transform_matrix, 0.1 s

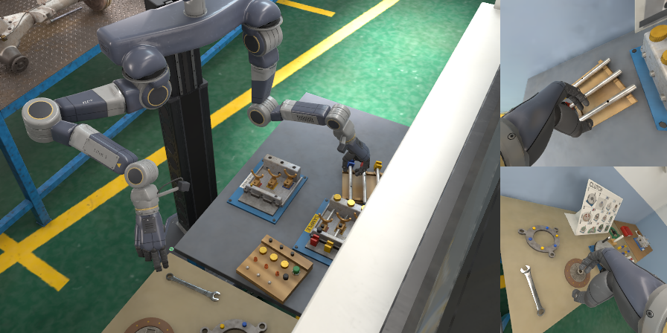R 421 -420 222, 0 0 -100, 88 -47 0, 44, tips 16 17 124, 24 76 125, 6 76 126, -10 41 66, -21 39 60. L 422 341 57, -14 -13 -98, -71 -68 19, 27, tips 15 -26 125, 24 -68 125, 6 -67 125, -10 -40 66, -21 -39 59. Base. Camera 1199 -712 1358, -56 43 -71, 62 78 -2
right matrix: 0.474 0.880 -0.003 0.421 0.880 -0.474 0.002 -0.420 0.000 -0.003 -1.000 0.222; gripper: 0.044; thumb: 0.016 0.017 0.124; index: 0.024 0.076 0.125; middle: 0.006 0.076 0.126; ring: -0.010 0.041 0.066; little: -0.021 0.039 0.060
left matrix: 0.690 -0.711 -0.138 0.422 -0.724 -0.678 -0.126 0.341 -0.004 0.187 -0.982 0.057; gripper: 0.027; thumb: 0.015 -0.026 0.125; index: 0.024 -0.068 0.125; middle: 0.006 -0.067 0.125; ring: -0.010 -0.040 0.066; little: -0.021 -0.039 0.059
base: 0.000 0.000 0.000

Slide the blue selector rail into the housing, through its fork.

right thumb: 0.015 0.017 0.124; index: 0.024 0.075 0.125; ring: -0.010 0.040 0.065
left matrix: 0.690 -0.711 -0.138 0.422 -0.724 -0.678 -0.125 0.341 -0.005 0.187 -0.982 0.054; gripper: 0.026; thumb: 0.015 -0.026 0.124; index: 0.024 -0.067 0.125; middle: 0.006 -0.068 0.125; ring: -0.010 -0.040 0.067
